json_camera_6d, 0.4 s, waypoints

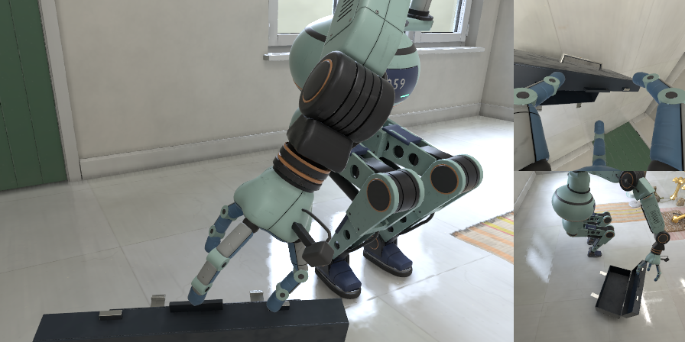R -33 130 494, -50 82 28, -87 -48 -12, 109, tips 0 -64 146, 54 31 147, -54 31 147. Camera 677, 0 -94 -34
{"arm": {"position": [-0.033, 0.130, 0.494], "rotation": [-0.038, 0.307, -0.951, -0.867, -0.484, -0.122], "gripper": 0.109, "thumb": [0.000, -0.064, 0.146], "index": [0.054, 0.031, 0.147], "middle": [-0.054, 0.031, 0.147]}}

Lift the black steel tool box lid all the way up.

{"arm": {"position": [-0.002, 0.066, 0.514], "rotation": [-0.042, 0.312, -0.949, -0.867, -0.483, -0.120], "gripper": 0.142, "thumb": [0.000, -0.080, 0.148], "index": [0.071, 0.041, 0.147], "middle": [-0.071, 0.041, 0.147]}}
